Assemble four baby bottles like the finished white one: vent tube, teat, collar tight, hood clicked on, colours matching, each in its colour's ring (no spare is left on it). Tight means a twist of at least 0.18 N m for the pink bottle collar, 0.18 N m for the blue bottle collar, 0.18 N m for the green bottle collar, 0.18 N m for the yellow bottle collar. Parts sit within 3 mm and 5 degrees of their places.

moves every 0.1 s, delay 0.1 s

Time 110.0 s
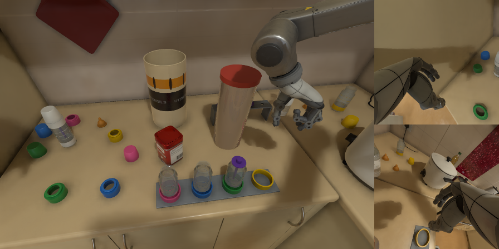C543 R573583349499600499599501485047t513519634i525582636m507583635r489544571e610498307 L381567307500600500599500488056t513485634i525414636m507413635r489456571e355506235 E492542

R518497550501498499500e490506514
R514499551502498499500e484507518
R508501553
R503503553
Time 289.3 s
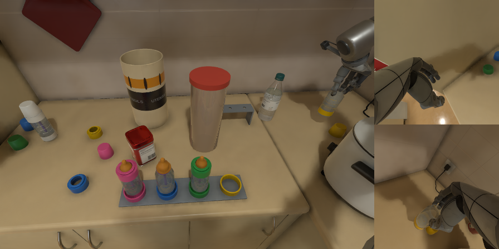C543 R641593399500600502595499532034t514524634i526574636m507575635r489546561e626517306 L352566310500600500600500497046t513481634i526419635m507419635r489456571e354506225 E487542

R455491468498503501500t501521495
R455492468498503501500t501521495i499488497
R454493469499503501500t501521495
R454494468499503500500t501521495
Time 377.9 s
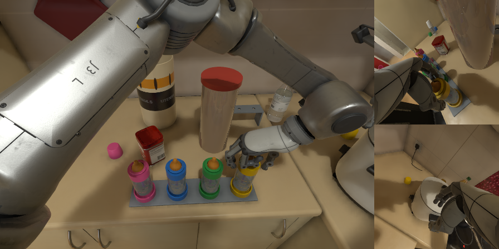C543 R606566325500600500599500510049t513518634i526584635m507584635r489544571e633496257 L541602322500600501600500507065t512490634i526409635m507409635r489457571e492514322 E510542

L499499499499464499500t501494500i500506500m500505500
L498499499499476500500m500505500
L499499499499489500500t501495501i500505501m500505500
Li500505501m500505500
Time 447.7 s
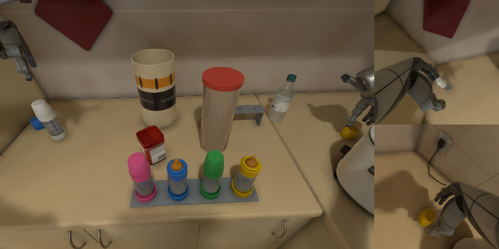C543 R666617383500600500598500518067t512509634i526593635m507593635r489544571e626539295 L396551360500600500557500418062t512489634i525411635m507410635r489457571e357515270 E510542

L494499502
hold
hold
hold
hold
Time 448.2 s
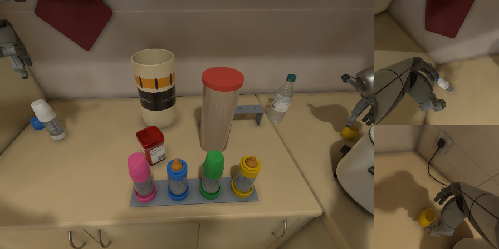C543 R666617383500600500598500518067t512509634i526593635m507593635r489544571e626539295 L394551360500600500558500419062t512489634i525411635m507410635r489457571e357515270 E510542

hold
R500498498 L502499499
hold
hold
hold
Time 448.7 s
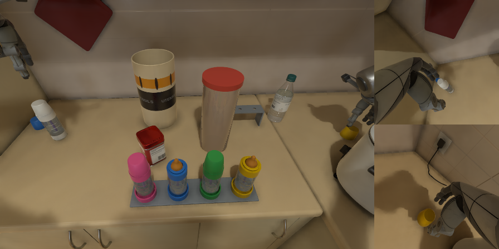C543 R666617382500600500598500518067t512509634i526593635m507593635r489544571e626539295 L394551361500600500558500419062t512489634i525411635m507410635r489457571e357515270 E510542

R501506498
R501514498
R501518499 L501499499
R502520499
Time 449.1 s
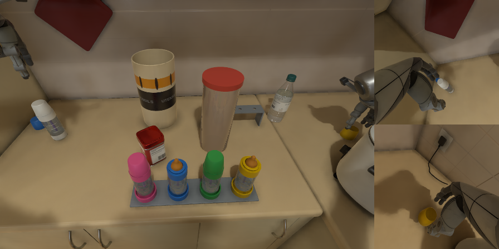C543 R666622382500600500598500518067t512509634i526593635m507593635r489544571e626542296 L395551361500600500558500419062t512489634i525411635m507410635r489457571e357515270 E510542

R501519499
R500516498t500503500i500498500m500498500 L500499498
R500511499t501506500i500494500m500495500
R500507498
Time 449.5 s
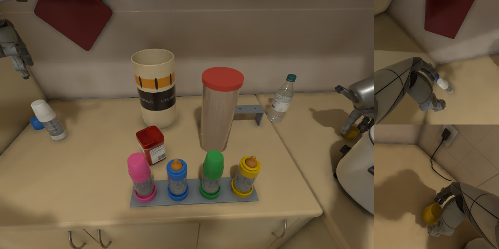C543 R667630383500600500598500518063t512511634i526590635m507591635r489544571e625547297 L395551361500600500558500419062t512489634i525411635m507410635r489457571e357515270 E510542

Rt501505500i500495500m500495500
Rt501504500i500495500m500495500
R500499499t501504500i500495500m500495500
Rt501504500i500495500m500495500
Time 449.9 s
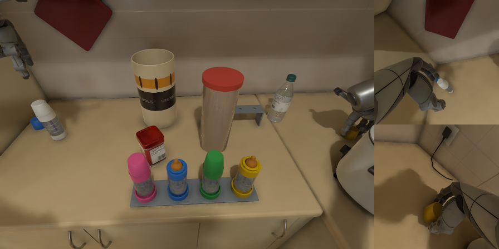C543 R667631382500600500598500518050t513517634i526584635m507584635r489544571e625548297 L395551361500600500558500419062t512489634i525411635m507410635r489457571e357515270 E510542

Ri500495500m500495500
Rt501504500i500496500m500495500
Rt500499500i500501500m500495500
Rm500498500
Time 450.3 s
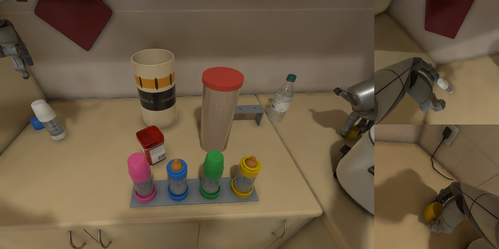C543 R667631383500600500598500518045t513518634i526581635m507579636r489544571e625548297 L395551361500600500558500419062t512489634i525411635m507410635r489457571e357515270 E510542

Rt500508499i499496499m500497499r500500499
Rt501518498i499491499m500494498r500500497
Rt502524496i499488499m500491497
Rt501521496m500490497r500500497
R500498498t502522495i499487497m500488496r500500497
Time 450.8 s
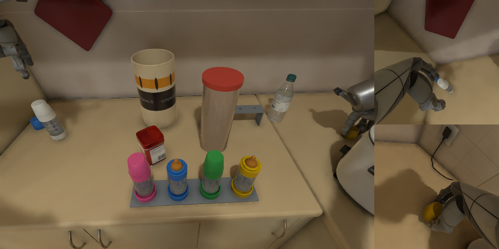C543 R667631383500600500598500518042t514521634i526580636m507579635r489544569e625548297 L395551361500600500558500419062t512489634i525411635m507410635r489457571e357515270 E510542

R500491498t501522495r500500497
R498482498t502522495i498488497r500500497
R490473496t502522495i498489498r500501497
R481467493t502522495r500501497
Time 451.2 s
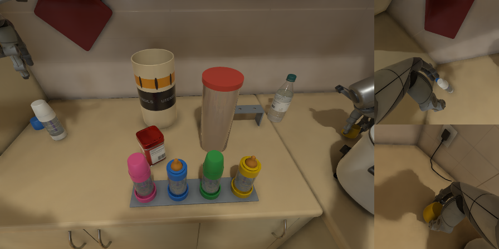C543 R666626382500600500598500518041t514521634i526579635m507578635r489544565e626542295 L395551361500600500558500419062t512489634i525411635m507410635r489457571e357515270 E510542

R470465489t502522495r500501497e501465492
R461467487t502522495r500501497
R456471486499499501500t502522495m500489497
R454475484t502522495r500501499
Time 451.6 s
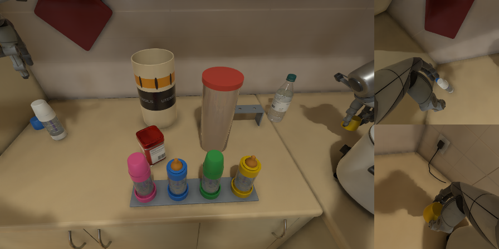C543 R652611378501600501598499519041t514521634i526579635m507578635r489546561e628526290 L395551361500600500558500419062t512489634i525411635m507410635r489457571e357515270 E510542

R453479483499499500500t502522495
R453481482499499500500t502522495
R452483481499499501500t502522495
R452484481499499501500t502522495
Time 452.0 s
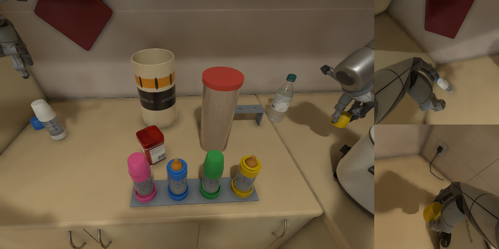C543 R631602371501600501598499521041t514521634i526579635m507578635r489546560e627516287 L395551361500600500558500419062t512489634i525411635m507410635r489457571e357515270 E510542

R452484480499498501500t502522495
R452485479t502522495m499489497
R452486478499499501500t502522495e488485504
R452487477499498501500t502522495e486485506
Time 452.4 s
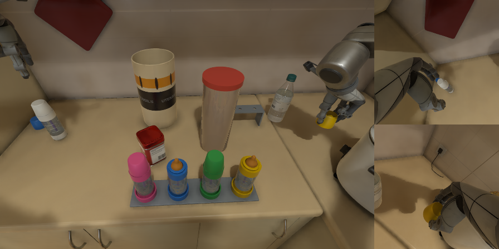C543 R611596362500600501597499523041t514521634i526579635m507578635r489546560e623508286 L395551361500600500558500419062t512489634i525411635m507410635r489457571e357515270 E510542

R452487477499498501500t502522495e485486506
R452487476498498501500t502522495
R453487475499498500500t502522495
R454487474499498500500t502522495
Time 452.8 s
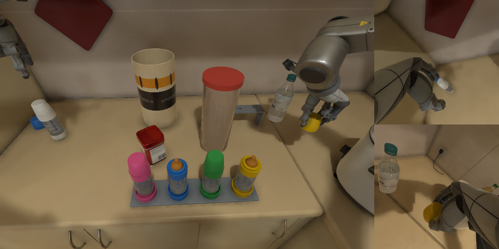C543 R590590352500600501597499526041t514521634i526579635m506578635r489546560e617502288 L395551361500600500558500419062t512489634i525411635m507410635r489457571e357515270 E510542

R455486474499498501500t502522495
R455486473499497501500t501522495
R456486472t501522495
R456485471499498501500t501522495e474485509
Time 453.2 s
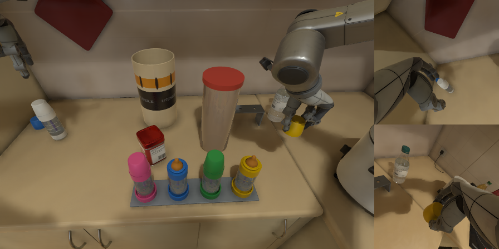C543 R570584341500600501596499529041t514521634i526579635m506578635r489546560e609496291 L395551361500600500558500419062t512489634i525411635m507410635r489457571e357515270 E510542

R457484471499497501500t501522495e472484508
R458484471499497500500t501522495e473485507
R463486473499498500500t501522495e474489507
R469490477499498501500t501522495i498488498e478491505
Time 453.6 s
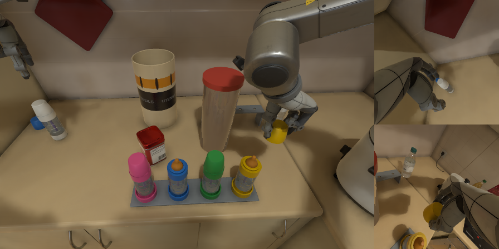C543 R552578329501600501594499533041t514521634i526579635m506578635r489546560e597489293 L395552361500600500558500419062t512489634i525411635m507410635r489457571e358515271 E510542

R478495483t501522495
R486500488499499501500t501522495
R493504493t501522495
R498505497t501522495
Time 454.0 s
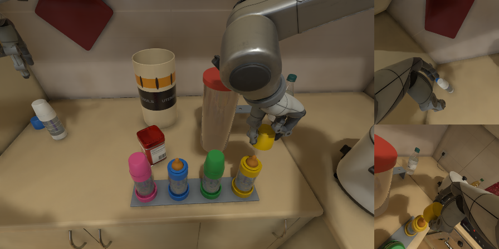C543 R543576323500600501594500535041t514521634i525579636m506578635r489546560e592488295 L395551361500600500558500419062t512489634i525411635m507410635r489457571e358515271 E510542

Rt501522495
Rt501522495
R501500498t501522495i499488497
Rt501522495
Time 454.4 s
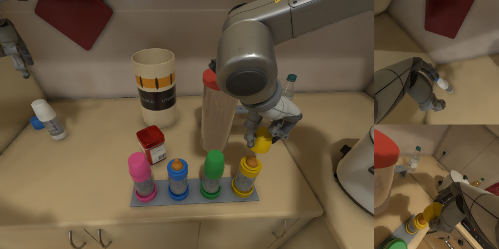C543 R543578322500600500594500535041t514521634i526579636m506578635r489546560e592488295 L395551361500600500558500419062t512489634i525411635m507410635r489457571e358515271 E510542

Rt501522495
R501499499t501522495
Rt501522495
Rt501522495
Rt501522495
R502499499t500522495
Rt500522495
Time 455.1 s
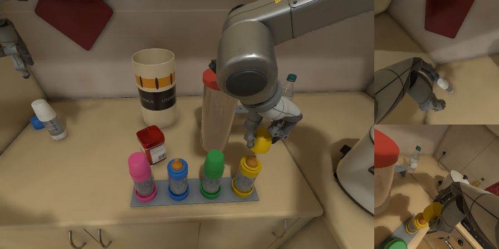C543 R543578323500600500594500535041t514521634i526579635m506578635r489546560e592488295 L395551361500600500558500419062t512489634i525411635m507410635r489457571e358515271 E510542

Rt500522495
Rt500522495
Rt500522495
R501503500498500500500t501528493i498485497m500487496
R500510501494500500500t501529493
